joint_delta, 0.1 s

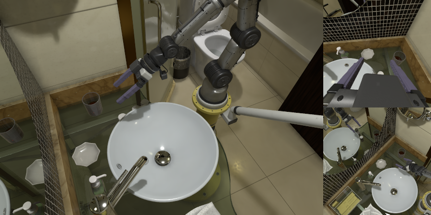R joints 5 -22 27 126 1 -2 6, 400 -37 1055, 78 -7 -62, -16 -98 -9, 80. Camera 487 531 1670, -25 -56 -79, -91 41 0

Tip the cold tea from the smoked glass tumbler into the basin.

R564521593517490273452500
